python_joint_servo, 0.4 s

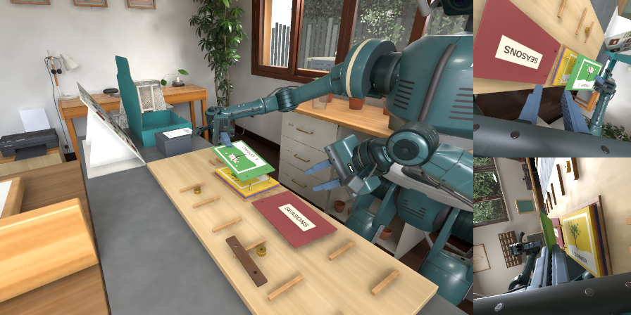R joints 7 65 -5 67 -36 91 -12, 415 -424 103, 26 94 -21, 1 -22 -98, 3. L joints 55 25 -64 116 -114 60 87, 389 -89 131, 12 -76 -64, 9 -63 77, 30. Torso joints 432. Base. Camera 809 232 423, -49 -76 -43, -84 55 -1
right.servo_j([0.118, 1.127, -0.092, 1.168, -0.637, 1.597, -0.211])
right.gripper.move(0.003)
left.servo_j([0.962, 0.440, -1.124, 2.022, -1.986, 1.049, 1.522])
left.gripper.move(0.030)
torso.move(0.432)
base.move(0.000, 0.000, 0.000)

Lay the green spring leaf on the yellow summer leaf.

right.servo_j([0.056, 1.122, -0.076, 1.256, -0.629, 1.517, -0.195])
right.gripper.move(0.000)
